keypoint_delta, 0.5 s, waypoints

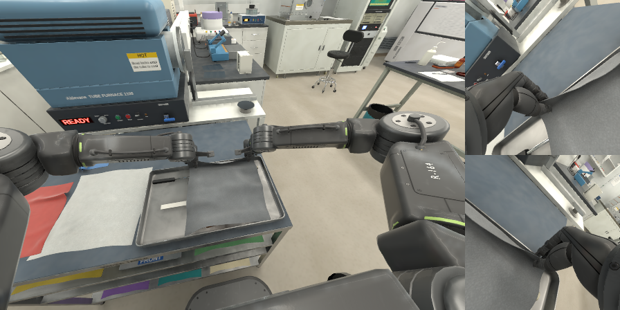R 63 471 438, 0 100 0, -19 0 98, 1, tips 12 28 106, 18 42 105, 3 42 106, -11 42 102, -23 41 92. L -145 464 399, 0 100 0, 19 0 -98, 1, tips 12 -28 106, 18 -42 105, 3 -42 106, -11 -42 103, -23 -41 92. Base. Camera 504, 0 72 69, 100 0 0

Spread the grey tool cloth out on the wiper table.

R500507499499501505501500496t500508498i499495498m501497498r501498500l500500500 L500499500499499504501499495t500491498i499504498m501503498r500502499l500500500 B500500500
